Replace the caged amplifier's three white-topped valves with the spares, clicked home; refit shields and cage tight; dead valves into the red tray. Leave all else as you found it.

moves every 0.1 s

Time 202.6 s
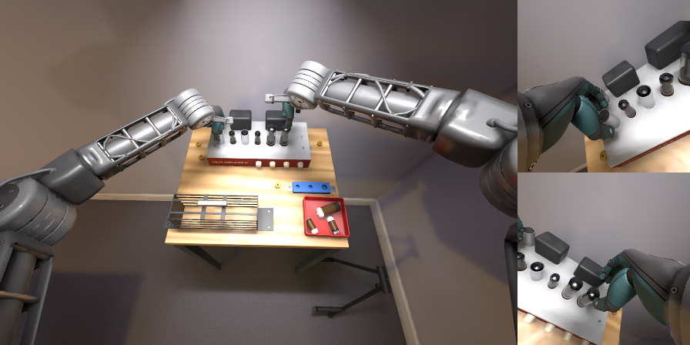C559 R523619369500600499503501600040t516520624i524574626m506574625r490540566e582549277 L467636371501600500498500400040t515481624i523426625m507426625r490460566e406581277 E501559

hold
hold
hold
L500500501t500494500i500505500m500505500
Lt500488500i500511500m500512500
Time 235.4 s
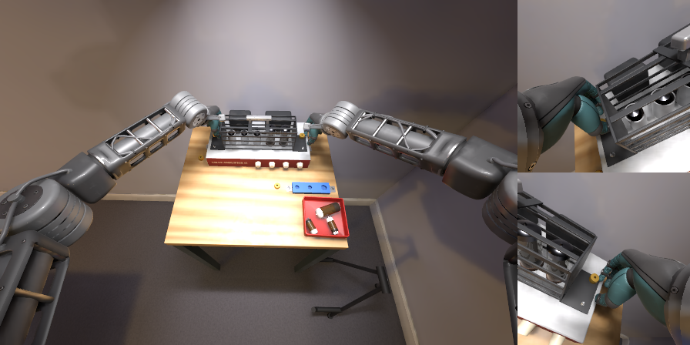C559 R546645373490600500504501600022t515528624i524566625m506564625r490540566e597566275 L465643380511599500498500400020t515472624i523436625m506437625r490460566e410584278 E501559

R490500525m500501500 L488501502i500499500m500499500
R485499514i500500501m500501500 L485500502
R488498503i501504501 L486501503i500499500
R487498501 L487501505t495495499
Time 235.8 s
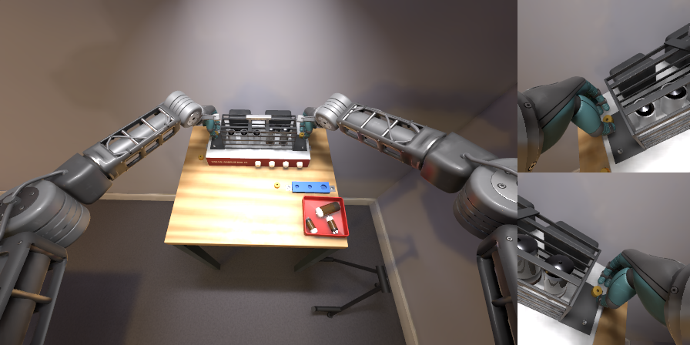C559 R542645378490600499504501600023t511527625i523563625m506565625r490540566e589569278 L460643380511599500498500400027t518478625i524435625m506435625r490460566e408585278 E501559

R485498504t504501500 L486501497t494493499
R486498505t506503499 L487500481t495491498
R491499496t508508499i500501500 L494500475t499494499
R497500480t506511498e515487495 L504499485t501500500e487500492
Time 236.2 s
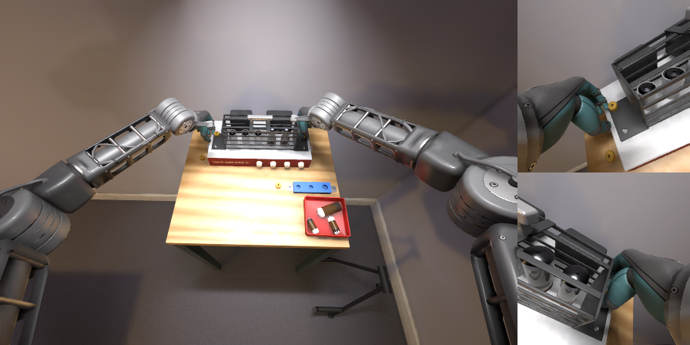C559 R537645377490599499504501600023t516527624i523565625m506565625r490540566e587569279 L456643374511599501498501400020t513470624i524432626m506435625r490460566e401585274 E501559

R505500475t501505499e521485492 L514499496t502502501e503497502
R511501484t499500500 L519499499i500503499e509495506
R515503492t498498501 L523499498i501504499e510497506
R520504495t498498501m499490498 L526499496e510500505
